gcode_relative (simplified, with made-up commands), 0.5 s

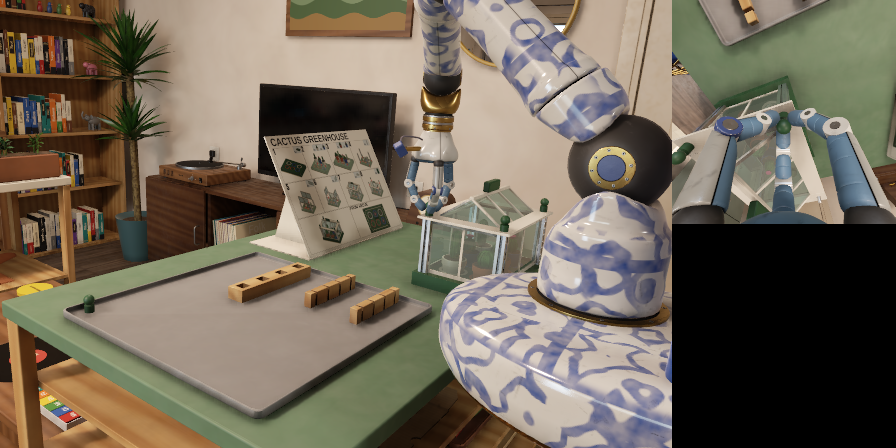R 439 -292 170, 1 0 -100, 64 -77 1, 13, tips 0 -14 146, 12 7 145, -14 7 146. Base. Camera -59 727 410, 56 -79 -25, -80 -59 6

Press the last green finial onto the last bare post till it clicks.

G91 G1 X1.3 Y2.8 Z12.7 A0.2 B-0.1 C0.8 S20.2
M100 (thumb) 0.0 -4.5 -0.3
M100 (index) 3.4 1.8 -0.4
M100 (middle) -2.8 1.2 0.3
